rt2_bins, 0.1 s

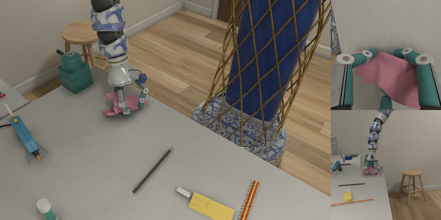R 701 -119 14, 6 29 -96, 87 -49 -10, 33, tips 0 -29 147, 23 14 146, -15 10 142. Camera 1129 370 618, -56 -45 -69, -64 77 1

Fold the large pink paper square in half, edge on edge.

0 128 128 128 128 128 128 199 128 128 128 128 128 128 128 128 128
